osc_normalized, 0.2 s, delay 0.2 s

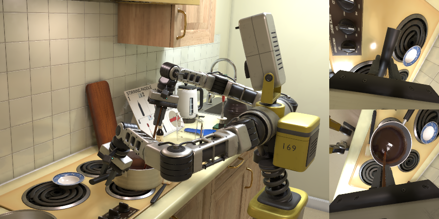R 439 123 243, 15 13 -98, 70 69 19, 9. L 464 402 93, 41 4 -91, 91 2 41, 23. Base. Camera -375 1341 673, 52 -81 -25, -83 -55 4

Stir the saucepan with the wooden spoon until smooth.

[0.004, 0.164, -0.011, 0.065, -0.006, 0.016, 1.00, 0.000, 0.000, 0.000, 0.000, 0.000, 0.000, 0.69, 0.000, 0.000, 0.000]
